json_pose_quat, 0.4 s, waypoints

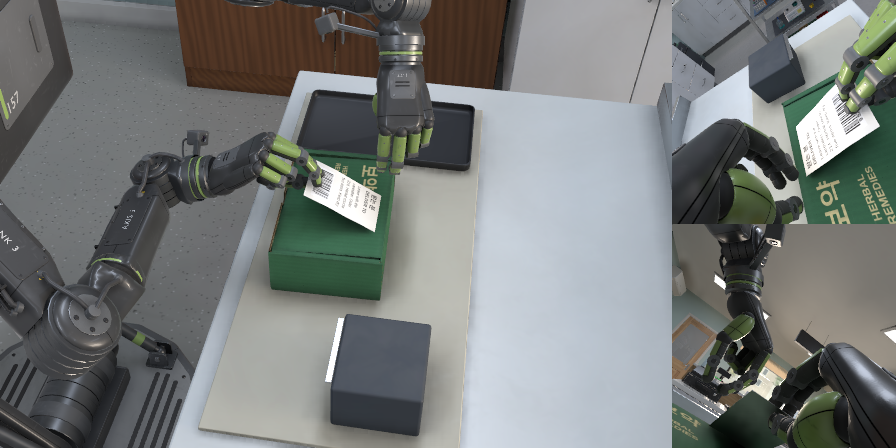R 506 -21 138, 92 1 -38, 38 2 92, 0, tips 15 40 123, 24 51 125, 6 51 125, -11 43 56, -22 42 51. L 601 42 137, -4 4 -100, -22 97 5, 13, tips 15 -33 125, 23 -61 125, 6 -61 125, -10 -40 66, -22 -39 59. Base. Camera 676 -918 925, -11 71 -69, 99 16 1
{"right": {"position": [0.506, -0.021, 0.138], "rotation": [0.394, 0.579, 0.595, 0.394], "gripper": 0.000, "thumb": [0.015, 0.040, 0.123], "index": [0.024, 0.051, 0.125], "middle": [0.006, 0.051, 0.125], "ring": [-0.011, 0.043, 0.056], "little": [-0.022, 0.042, 0.051]}, "left": {"position": [0.601, 0.042, 0.137], "rotation": [0.016, 0.112, -0.993, -0.024], "gripper": 0.013, "thumb": [0.015, -0.033, 0.125], "index": [0.023, -0.061, 0.125], "middle": [0.006, -0.061, 0.125], "ring": [-0.010, -0.040, 0.066], "little": [-0.022, -0.039, 0.059]}, "base": [0.000, 0.000, 0.000]}

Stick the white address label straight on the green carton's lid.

{"right": {"position": [0.496, -0.022, 0.120], "rotation": [0.393, 0.579, 0.596, 0.394], "thumb": [0.016, 0.051, 0.120], "index": [0.022, 0.046, 0.123], "middle": [0.005, 0.045, 0.122], "ring": [-0.010, 0.043, 0.056]}, "left": {"position": [0.601, 0.042, 0.136], "ring": [-0.010, -0.041, 0.066], "little": [-0.021, -0.039, 0.059]}}
